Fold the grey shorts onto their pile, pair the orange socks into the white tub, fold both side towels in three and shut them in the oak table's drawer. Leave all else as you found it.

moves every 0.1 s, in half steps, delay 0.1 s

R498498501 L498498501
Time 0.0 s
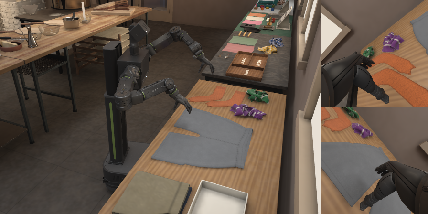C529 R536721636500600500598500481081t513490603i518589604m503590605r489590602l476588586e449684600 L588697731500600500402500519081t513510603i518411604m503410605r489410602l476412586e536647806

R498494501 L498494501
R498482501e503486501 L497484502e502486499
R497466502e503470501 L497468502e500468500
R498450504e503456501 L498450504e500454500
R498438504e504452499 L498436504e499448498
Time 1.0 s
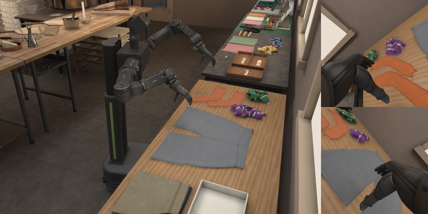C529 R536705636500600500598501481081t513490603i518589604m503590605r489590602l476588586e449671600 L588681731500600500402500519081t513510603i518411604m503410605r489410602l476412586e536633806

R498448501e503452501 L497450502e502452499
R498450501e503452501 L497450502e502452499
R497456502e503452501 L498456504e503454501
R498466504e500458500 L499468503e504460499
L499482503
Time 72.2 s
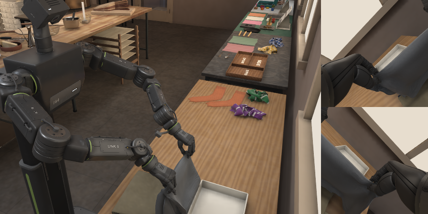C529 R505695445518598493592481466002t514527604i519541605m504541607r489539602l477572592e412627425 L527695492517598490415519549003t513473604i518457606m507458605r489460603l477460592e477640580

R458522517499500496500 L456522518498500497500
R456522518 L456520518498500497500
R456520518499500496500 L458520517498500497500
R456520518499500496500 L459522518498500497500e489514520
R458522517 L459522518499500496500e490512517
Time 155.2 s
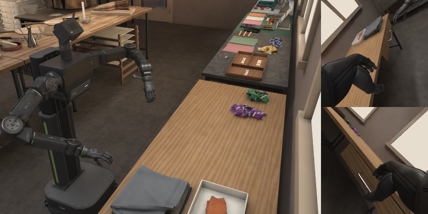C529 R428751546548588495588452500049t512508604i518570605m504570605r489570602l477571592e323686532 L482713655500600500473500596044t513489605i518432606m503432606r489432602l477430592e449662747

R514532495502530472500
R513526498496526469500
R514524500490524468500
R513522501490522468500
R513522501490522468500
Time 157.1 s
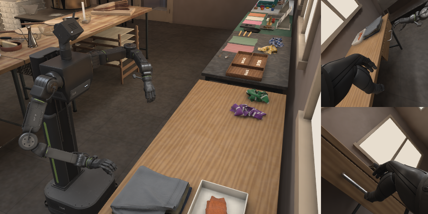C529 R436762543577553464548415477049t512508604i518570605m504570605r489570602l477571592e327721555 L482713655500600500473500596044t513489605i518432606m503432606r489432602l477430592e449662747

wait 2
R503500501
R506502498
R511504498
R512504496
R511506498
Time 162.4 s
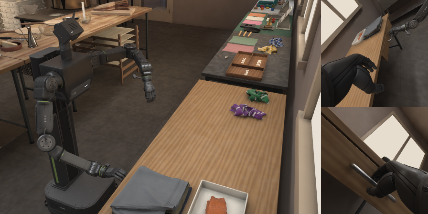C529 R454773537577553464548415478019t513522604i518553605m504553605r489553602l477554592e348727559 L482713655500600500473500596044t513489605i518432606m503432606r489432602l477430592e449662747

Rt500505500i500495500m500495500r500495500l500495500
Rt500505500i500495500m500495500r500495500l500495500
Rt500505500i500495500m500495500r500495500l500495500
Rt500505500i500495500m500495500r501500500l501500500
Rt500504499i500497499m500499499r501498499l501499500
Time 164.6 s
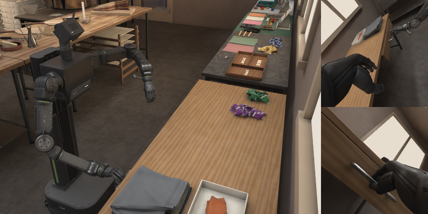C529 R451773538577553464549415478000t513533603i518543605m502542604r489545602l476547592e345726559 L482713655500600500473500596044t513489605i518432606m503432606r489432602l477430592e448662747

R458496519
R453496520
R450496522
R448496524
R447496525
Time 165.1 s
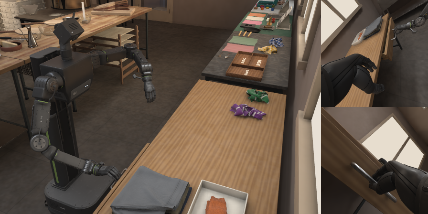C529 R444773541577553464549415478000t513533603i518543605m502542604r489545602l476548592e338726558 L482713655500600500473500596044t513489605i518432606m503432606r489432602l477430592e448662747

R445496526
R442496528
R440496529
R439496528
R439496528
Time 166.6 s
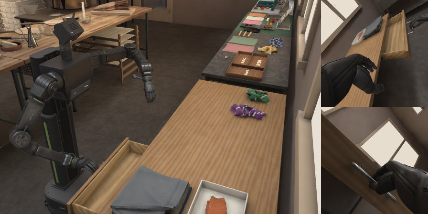C529 R411773556577553464549415478000t513533603i518543605m502542604r489545602l476548592e315718559 L482713655500600500473500596044t513489605i518432606m503432606r489432602l477430592e449662747

hold
hold
R490496507
R487496509
R482496510
R479496512
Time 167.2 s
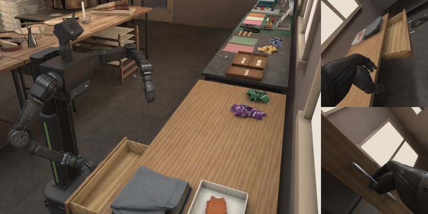C529 R409773557577553464548415478000t513533603i518543605m502542604r489545602l476548592e314718559 L482713655500600500473500596044t513489605i518432606m503432606r489432602l477430592e449662747

R479496512
R479496512
R479496512
R479496512
R479496512
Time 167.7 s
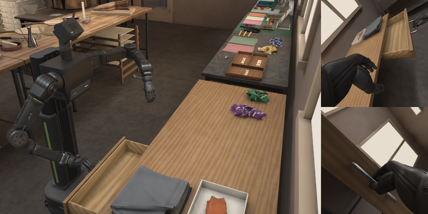C529 R406773558577553464548415478000t513533603i518543605m502542604r489545602l476548592e312717559 L482713655500600500473500596044t513489605i518432606m503432606r489432602l477430592e449662747

R479496512
R479496512
R477496513
R477496513
R477496513
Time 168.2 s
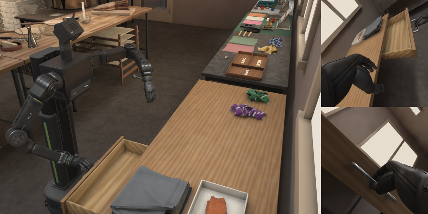C529 R404773560577553464548415478000t513533603i518543605m502542604r489545602l476548592e311716559 L482713655500600500473500596044t513489605i518432606m503432606r489432602l477430592e449662747

R479496512
R479496512
R479496512
R479496512
R479496512
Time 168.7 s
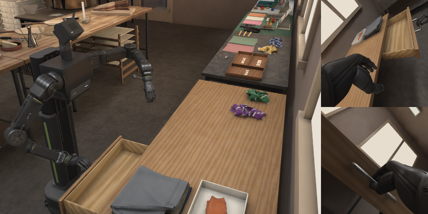C529 R401773561577553464548415478000t513533603i518543605m502542604r489545602l476548592e309715559 L482713655500600500473500596044t513489605i518432606m503432606r489432602l477430592e449662747

R477496513
R477496513
R479496512
R479496512
R479496512
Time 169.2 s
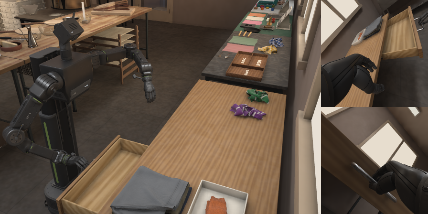C529 R398773562577553464548415478000t513533603i518543605m502542604r489545602l476548592e308715559 L482713655500600500473500596044t513489605i518432606m503432606r489432602l477430592e449662747

R479496512
R479496512
R480496514
R480496514
R479496512
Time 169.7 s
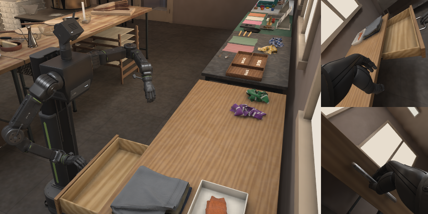C529 R395773564577553464548415478000t513533603i518543605m502542604r489545602l476548592e307714560 L482713655500600500473500596044t513489605i518432606m503432606r489432602l477430592e449662747

R479496512
R477496513
R477496513
R477496513
R480496514
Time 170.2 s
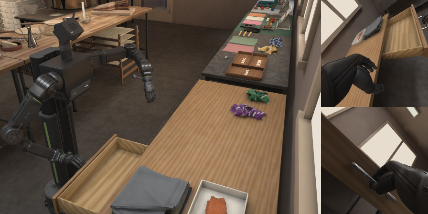C529 R392773565577553464548415478000t513533603i518543605m502542604r489545602l476548592e306713560 L482713655500600500473500596044t513489605i518432606m503432606r489432602l477430592e449662747

R480496514
R480496514
R477496513
R477496513
R479496512
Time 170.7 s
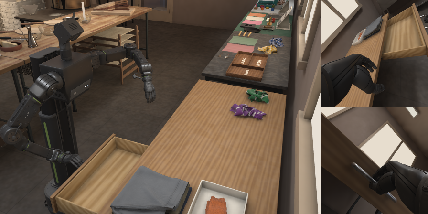C529 R389773566577553464548415478000t513533603i518543605m502542604r489545602l476548592e304713560 L482713655500600500473500596044t513489605i518432606m503432606r489432602l477430592e449662747

R480496514
R480496514
R480496514
R477496513
R477496513
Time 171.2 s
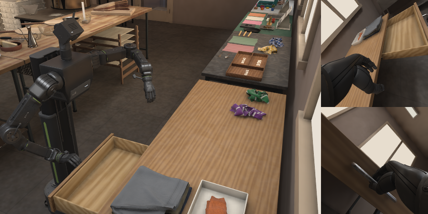C529 R387773567577553464548415478000t513533603i518543605m502542604r489545602l476548592e303712561 L482713655500600500473500596044t513489605i518432606m503432606r489432602l477430592e449662747

R477496513
R480496514
R480496514
R480496514
R480496514
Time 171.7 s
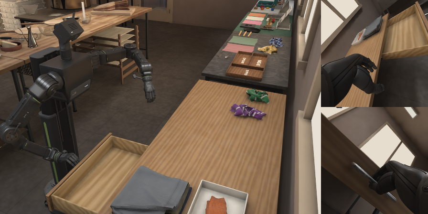C529 R384773569577553464548415478000t513533603i518543605m502542604r489545602l476548592e302711561 L482713655500600500473500596044t513489605i518432606m503432606r489432602l477430592e449662747

R479496515
R479496515
R479496515
R480496514
R480496514
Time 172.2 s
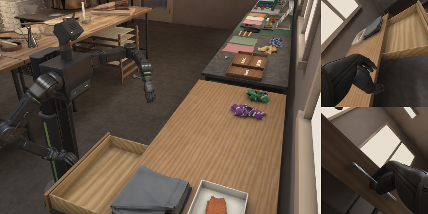C529 R381773570577553464548415478000t513533603i518543605m502542604r489545602l476548592e301711561 L482713655500600500473500596044t513489605i518432606m503432606r489432602l477430592e449662747

R479496515
R479496515
R480496514
hold
hold
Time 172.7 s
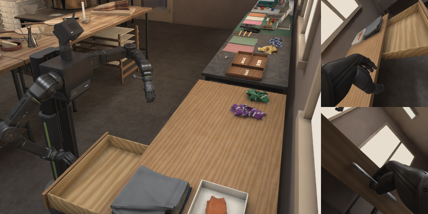C529 R378773571577553464548415478000t513533603i518543605m502542604r489545602l476548592e300710562 L482713655500600500473500596044t513489605i518432606m503432606r489432602l477430592e449662747

R491496508
hold
hold
R498498501500500500500
hold
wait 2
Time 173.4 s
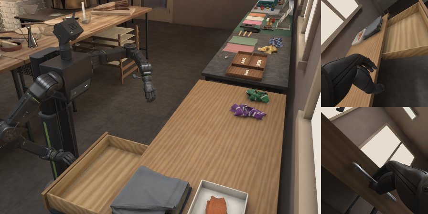C529 R378773571576553463549415479000t513533603i518543605m502542604r489545602l476547592e300710562 L482713655500600500473500596044t513489605i518432606m503432606r489432602l477430592e449662747

R498500501500500500500
hold
hold
R498498501
R498500501500500500500
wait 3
Rt503524488i499486493r501497499l501496499
Rt501511495i499494497m501498499r500499500l501498500
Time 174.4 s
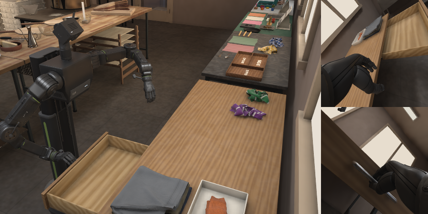C529 R378774571576553463550415481000t513534603i517543605m503541603r490544602l476548592e300710562 L482713655500600500473500596044t513489605i518432606m503432606r489432602l477430592e449662747

Rt500499500i501500500m500501500r500501500l500501500
Ri501501500l500501500
Rt500498500i501502500m499502500r500502500l500501499
Rt500498500i500502500m499502500r500503500l501501499
Rt500496500i500504500m500504500r500504500l500504500
Rt500490501i500511501m499511501r500510501l499512499
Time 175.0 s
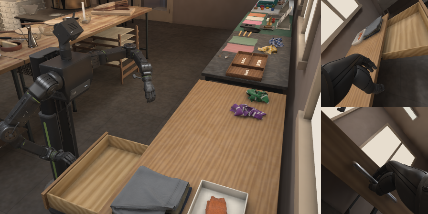C529 R378774571576553463549415480001t513531603i518546605m502544604r490547602l477550592e300710562 L482713655500600500473500596044t513489605i518432606m503432606r489432602l477430592e449662747

Rt500485501i500516500m500518501r499514501l500511500
Rt500481501i500518500m500516501r499516500l500514500
Ri500515500m501515501r500511500l501510500
Rm501510500r501510499l501507500
Rm501507500l500505499
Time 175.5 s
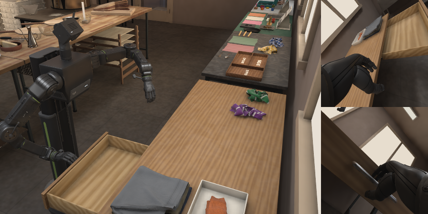C529 R378774571576553463549415480040t513512604i518566605m502563605r489565603l476567592e300710562 L482713655500600500473500596044t513489605i518432606m503432606r489432602l477430592e449662746

Rm501503500
Rr500501500l500502500
hold
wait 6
R497498499
R482488505507500503500
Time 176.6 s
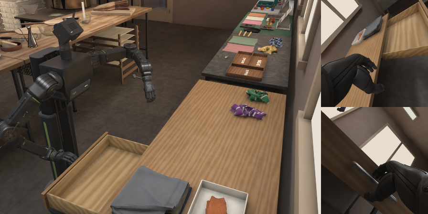C529 R378774571576553463549415480049t513509604i518570605m503570605r490570602l477572592e300710562 L482713655500600500473500596044t513489605i518432606m503432606r489432602l477430592e449662746

R459472511513500508500e468460493
R449460511516498516500e458432481
R451452502514492524500e466414461
R461450496512488528500
R467450491512486531500
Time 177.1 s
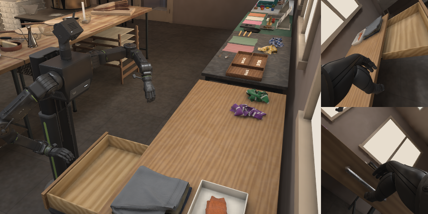C529 R369767573570564470559423474049t513509604i518570605m503570605r490570602l477572592e295700558 L482713656500600500473500596044t513489605i518432606m503432606r489432602l477430592e449662746

R477462491509488523500
R486478497
hold
hold
hold
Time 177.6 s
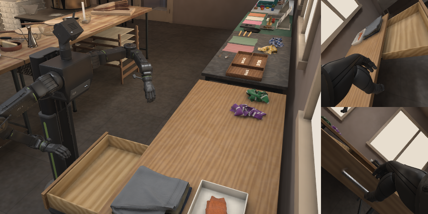C529 R366761572563574478570433474049t513509604i518570605m503570605r490570602l477572592e297686547 L482713655500600500473500596044t513489605i518432606m503432606r489432602l477430592e449662746

hold
R500494500 L498494501
R500482500e500482500 L498482501e500482500
R498466501e500466500 L498464501e500464500
R497450499e502450499 L498448501e500450500
R497438499e503440493 L498436501e500446500
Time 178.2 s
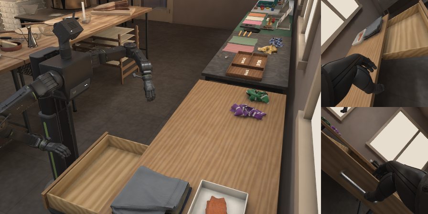C529 R366758572563574478570433475049t513509604i518570605m503570605r490570602l477572592e297684547 L482710655500600500473500596044t513489605i518432606m503432606r489432602l477430592e449659747

R498438501e503440493 L498438501e500448500
R498442501e502444496 L497440499e500448500
R501448502e500448500 L498448501e500448500
R500446500e498446501 L498446501e500446500
R498448501e498448501 L498448501e500446500
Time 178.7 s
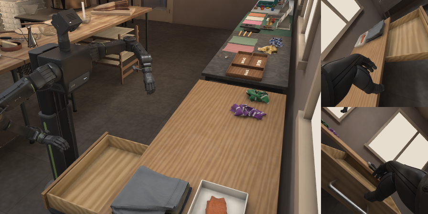C529 R366746572563574478570433475049t513509604i518570605m503570605r490570602l477572592e297671546 L482697655500600500473500596044t513489605i518432606m503432606r489432602l477430592e449648747

R497450502e498450501 L498448501e500448500
R498452501e498452501 L498452501e500450500
R498460501e497458507 L498460501e500454500
R498474501e496472508 L498474501e502466499
hold
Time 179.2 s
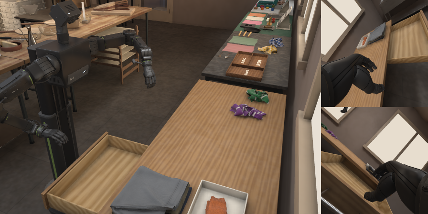C529 R365735572563574478570433475049t513509604i518570605m503570605r490570602l477572592e297661547 L482687655500600500473500596044t513489605i518432606m503432606r489432602l477430592e449637747

hold
hold
R534486479505496514500
R569474460508492526500
R595464444511488536500
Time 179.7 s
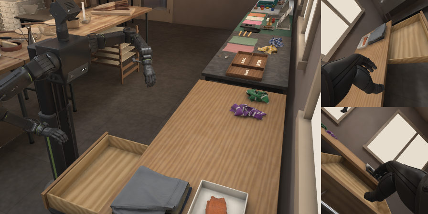C529 R367734571562575478571434474049t513509604i518570605m503570605r490570602l477572592e298658546 L482685655500600500473500596044t513489605i518432606m503432606r489432602l477430592e449634746

R603462446510486539500
R608458455507484534500
R610456466505484528500
R611456470504484524500
R610458473503484522500
